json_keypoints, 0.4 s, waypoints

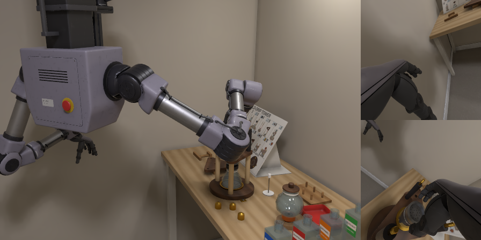R 475 -394 264, 1 0 -100, 66 75 0, 66, tips 15 6 124, 24 87 125, 5 87 125, -11 40 66, -27 38 59. L 333 306 80, 0 -1 -100, -100 0 0, 96, tips 15 12 123, 26 -105 124, 5 -106 125, -16 -106 122, -40 -102 103. Base. Camera -827 -835 706, 85 45 -27, 47 -88 -1
{"right": {"points": [474.0, -393.8, 384.0, 446.3, -426.2, 263.8, 503.3, -361.9, 264.1], "thumb": [14.6, 6.1, 124.4], "index": [24.1, 86.8, 125.2], "middle": [5.0, 87.3, 125.3], "ring": [-11.3, 40.3, 65.6], "little": [-27.1, 37.7, 59.3]}, "left": {"points": [332.3, 307.1, 200.4, 274.6, 306.4, 80.2, 390.6, 305.8, 80.5], "thumb": [15.0, 12.0, 123.1], "index": [25.9, -105.4, 124.4], "middle": [5.0, -106.2, 125.3], "ring": [-16.1, -106.3, 121.7], "little": [-39.7, -102.0, 103.2]}, "base": [0.0, 0.0, 0.000]}

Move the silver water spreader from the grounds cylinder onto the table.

{"right": {"points": [475.1, -393.2, 367.1, 452.8, -420.0, 247.2, 498.2, -367.9, 247.1], "thumb": [14.6, 15.3, 124.4], "index": [23.3, 77.7, 125.2], "middle": [5.0, 79.6, 125.4], "ring": [-11.5, 40.3, 65.7], "little": [-27.1, 37.7, 59.4]}, "left": {"points": [332.6, 307.1, 200.5, 275.0, 306.5, 80.3, 391.0, 305.9, 80.7]}}
